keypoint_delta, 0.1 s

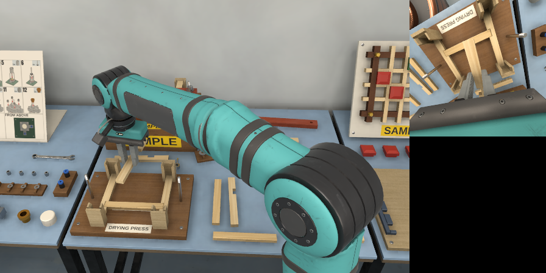R -213 670 741, 1 100 0, -97 1 24, 19. Camera 802, -1 63 78, 100 2 0

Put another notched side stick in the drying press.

R437512462491499506505499493
